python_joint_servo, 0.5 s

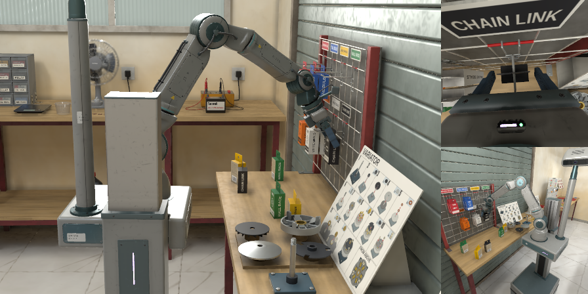R joints 71 25 3 98 -22 29 34, 258 -585 241, 4 -51 -86, -100 -7 0, 86. Torso joints 536. Base. Camera -1588 -234 674, 97 1 -24, 1 -100 1
arm.servo_j([1.231, 0.437, 0.054, 1.719, -0.381, 0.499, 0.599])
arm.gripper.move(0.086)
torso.move(0.536)
base.move(0.000, 0.000, 0.000)

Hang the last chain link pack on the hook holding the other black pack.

arm.servo_j([1.191, 0.351, 0.031, 1.841, -0.398, 0.467, 0.640])
